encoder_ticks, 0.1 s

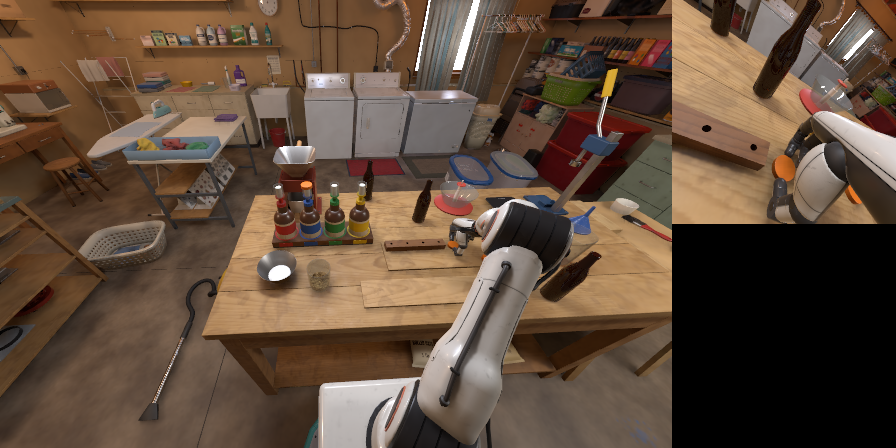R joints 39 45 82 35 28 -68, 684 -408 7, 0 0 -100, 98 -22 0, 23, tips 23 34 155, 24 96 156, 9 61 100, -14 57 90, -30 56 81. Torso joints 573. Base. Camera 26 150 748, 75 -4 -66, -5 -100 0
2496,2561,2982,2442,2367,1275,23,23,34,155,24,96,156,9,61,100,-14,57,90,-30,56,81,573,0,0,2048

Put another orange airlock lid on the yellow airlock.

2496,2558,2982,2438,2369,1278,7,24,40,153,24,91,156,9,61,96,-14,57,86,-29,57,78,573,0,0,2048
